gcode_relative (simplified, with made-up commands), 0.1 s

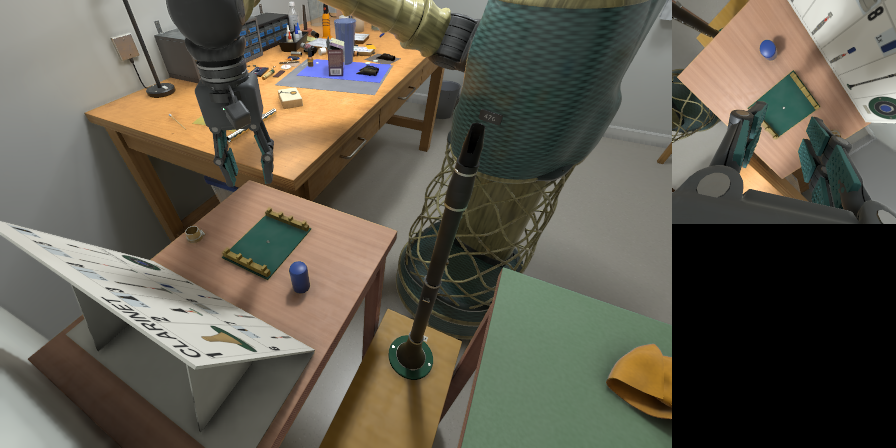R 837 -130 1067, 0 0 -100, 79 -61 0, 51. Base. Camera 1033 312 1369, -47 -54 -69, -73 68 -4

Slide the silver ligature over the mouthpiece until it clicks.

G91 G1 X10.2 Y-16.7 Z-14.7 A0.1 B0.1 C3.0 S50.5
